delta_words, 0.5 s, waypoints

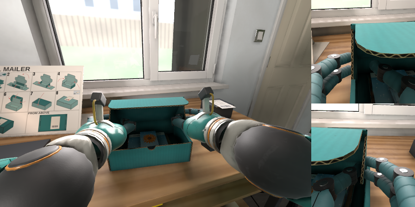R 83 162 326, -21 24 95, 97 -7 23, 0, tips 0 -7 145, 12 9 147, -12 6 146. L -110 164 295, -8 25 97, 100 7 6, 25, tips 0 19 145, 12 -24 146, -12 -23 146. Base. Head 0 20. Camera 1071, 0 35 94, 100 0 0

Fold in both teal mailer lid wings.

R left 1 down 3 tipaway 0t500522487i500477488m500481491 L right 2 up 7 near 25 cw 5 close 5t500500500i500504500m500506500 B500500500
